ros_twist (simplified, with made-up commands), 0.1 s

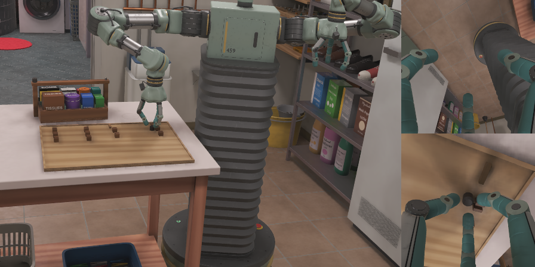R 320 -329 920, 0 0 -100, -9 100 0, 29, tips 0 -22 147, 20 12 147, -19 11 147. L 368 287 1214, 0 0 -100, 34 -94 0, 92, tips 0 53 146, 47 -27 147, -46 -27 147. Base. Camera 2229 -214 1648, -93 3 -37, 0 100 8

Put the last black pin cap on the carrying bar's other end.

right_twist: {linear: {x: -0.003, y: -0.003, z: -0.041}, angular: {x: 0.00, y: 0.00, z: 0.00}}
right_gripper: {position: 0.029}
right_thumb: {thumb_x: 0.000, thumb_y: 0.000, thumb_z: 0.000}
right_index: {index_x: 0.000, index_y: 0.000, index_z: 0.000}
right_middle: {middle_x: 0.000, middle_y: 0.000, middle_z: 0.000}
left_twist: {linear: {x: 0.000, y: 0.000, z: 0.000}, angular: {x: 0.00, y: 0.00, z: 0.00}}
left_gripper: {position: 0.092}
left_thumb: {thumb_x: 0.000, thumb_y: 0.000, thumb_z: 0.000}
left_index: {index_x: 0.000, index_y: 0.000, index_z: 0.000}
left_middle: {middle_x: 0.000, middle_y: 0.000, middle_z: 0.000}
cmd_vel: {linear: {x: 0.000, y: 0.000}, angular: {z: 0.00}}
